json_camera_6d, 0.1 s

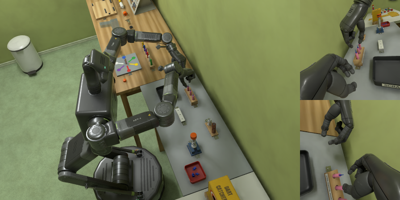R 226 -102 1826, 31 71 63, 54 -68 50, 16, tips 15 26 125, 15 68 126, 7 44 74, -10 40 65, -21 39 59. L 177 -178 1942, 3 90 43, -70 -29 65, 20, tips 15 -30 124, 24 -65 126, 6 -64 125, -10 -40 66, -21 -39 60. Base. Camera 1466, -14 -63 -76
{"right": {"position": [0.226, -0.102, 1.826], "rotation": [-0.783, -0.184, 0.595, 0.539, -0.677, 0.501], "gripper": 0.016, "thumb": [0.015, 0.026, 0.125], "index": [0.015, 0.068, 0.126], "middle": [0.007, 0.044, 0.074], "ring": [-0.010, 0.040, 0.065], "little": [-0.021, 0.039, 0.059]}, "left": {"position": [0.177, -0.178, 1.942], "rotation": [-0.711, 0.326, -0.623, -0.702, -0.287, 0.651], "gripper": 0.020, "thumb": [0.015, -0.030, 0.124], "index": [0.024, -0.065, 0.126], "middle": [0.006, -0.064, 0.125], "ring": [-0.010, -0.040, 0.066], "little": [-0.021, -0.039, 0.060]}, "base": [0.000, 0.000, 0.000]}

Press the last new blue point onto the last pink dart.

{"right": {"position": [0.212, -0.080, 1.783], "rotation": [-0.783, -0.186, 0.594, 0.541, -0.675, 0.502], "gripper": 0.018, "thumb": [0.015, 0.024, 0.124], "index": [0.015, 0.070, 0.126], "middle": [0.007, 0.043, 0.073], "ring": [-0.010, 0.040, 0.065], "little": [-0.021, 0.039, 0.059]}, "left": {"position": [0.162, -0.187, 1.925], "rotation": [-0.711, 0.326, -0.623, -0.702, -0.288, 0.651], "gripper": 0.020, "thumb": [0.014, -0.030, 0.124], "index": [0.024, -0.065, 0.126], "middle": [0.006, -0.064, 0.125], "ring": [-0.010, -0.040, 0.066], "little": [-0.021, -0.039, 0.060]}, "base": [0.000, 0.000, 0.000]}
